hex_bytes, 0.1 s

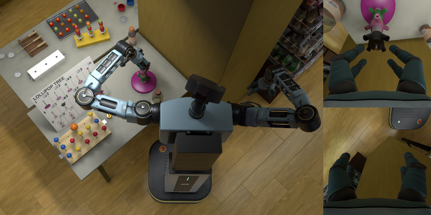R 577 1654 766, 0 100 0, -100 0 1, 112, tips 19 -66 131, 19 66 131, -19 66 131, -19 -66 131. L -59 1637 933, 38 90 22, -53 2 85, 52, tips 19 33 131, 19 -35 131, -19 -33 131, -19 33 131. Base. Camera 1897, 2 93 37, 100 -3 0

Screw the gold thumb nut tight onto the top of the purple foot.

8008008008008008000008008008008008008008008008008008008008D282376C8058238519B68007F0807800818800800800800800800800800800800
